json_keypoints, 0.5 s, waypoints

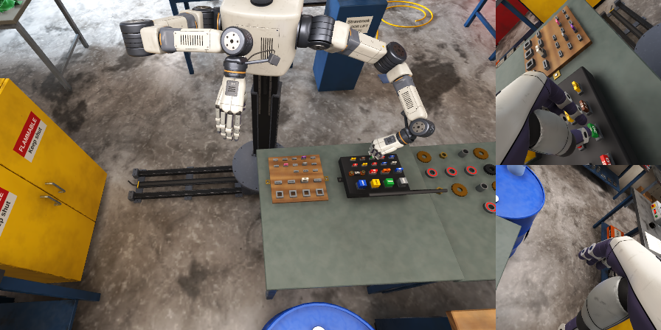R 521 19 1380, 0 0 -100, 100 0 0, 96, tips 15 -12 123, 21 106 124, 4 106 125, -13 107 122, -28 104 102. L 271 562 974, 0 0 -100, -25 97 0, 0, tips 15 -38 124, 16 -56 126, 6 -43 74, -10 -40 66, -21 -39 59. Base. Camera 1023 181 2019, -49 -14 -86, -21 98 -4
{"right": {"points": [521.1, 18.9, 1500.1, 463.0, 19.0, 1380.1, 579.0, 18.9, 1380.1], "thumb": [15.0, -12.0, 123.1], "index": [21.1, 105.6, 124.2], "middle": [4.0, 106.3, 125.3], "ring": [-12.5, 106.7, 121.6], "little": [-28.1, 104.4, 102.2]}, "left": {"points": [270.8, 561.6, 1093.7, 268.8, 571.3, 973.7, 273.8, 551.9, 973.7], "thumb": [15.0, -37.8, 124.5], "index": [16.4, -55.8, 125.7], "middle": [6.2, -43.3, 74.3], "ring": [-10.0, -40.1, 65.7], "little": [-21.4, -39.0, 59.3]}, "base": [0.0, 0.0, 0.000]}

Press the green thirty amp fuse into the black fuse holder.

{"right": {"points": [521.0, 18.6, 1500.3, 463.0, 18.7, 1380.3, 579.0, 18.6, 1380.3]}, "left": {"points": [268.2, 563.0, 1071.1, 263.1, 572.3, 951.1, 268.3, 552.9, 951.1], "thumb": [15.1, -38.2, 124.4], "index": [16.6, -54.9, 125.2], "middle": [6.3, -43.4, 73.9], "ring": [-10.1, -40.1, 65.8], "little": [-21.1, -39.0, 59.4]}, "base": [0.0, -0.1, 0.000]}
